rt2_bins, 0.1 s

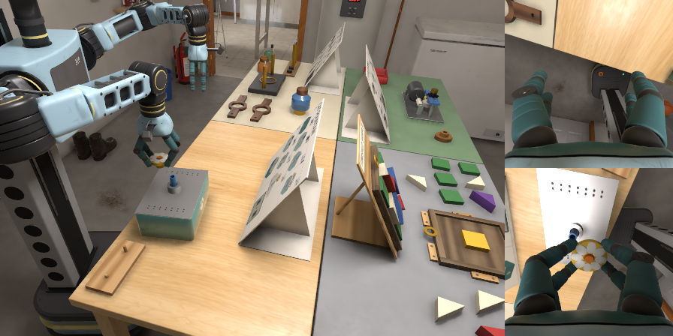R 376 -184 187, -1 -1 -100, -100 -1 1, 30, tips 20 -23 130, 19 24 131, -19 25 131, -19 -24 131. L 442 255 228, 0 0 -100, 0 -100 0, 112, tips 19 66 131, 19 -66 131, -19 -66 131, -19 66 131. Base. Camera 582 -921 697, 4 81 -59, 100 -3 3

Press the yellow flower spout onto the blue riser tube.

0 128 128 128 128 128 128 219 128 128 128 128 128 128 128 128 128 128 128 128 128 128 128 128 128 128 0 128 128 128 128 128 128 128 128 128 128 128 128 128 128 128
